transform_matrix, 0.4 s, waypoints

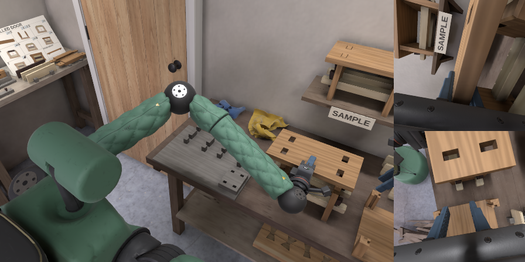R 699 -661 251, 0 38 -93, 100 0 0, 40. L 714 -439 212, 100 0 -4, -4 0 -100, 20. Base. Camera -152 -512 989, 64 42 -64, 55 -84 0
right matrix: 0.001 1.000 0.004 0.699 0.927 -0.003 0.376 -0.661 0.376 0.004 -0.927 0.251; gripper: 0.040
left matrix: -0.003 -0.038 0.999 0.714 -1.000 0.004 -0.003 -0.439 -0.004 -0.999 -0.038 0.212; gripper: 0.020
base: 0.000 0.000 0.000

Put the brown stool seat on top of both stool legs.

right matrix: 0.002 1.000 0.004 0.700 0.927 -0.003 0.376 -0.659 0.376 0.003 -0.927 0.251
left matrix: -0.003 0.005 1.000 0.710 -1.000 0.002 -0.003 -0.453 -0.002 -1.000 0.005 0.200; gripper: 0.000
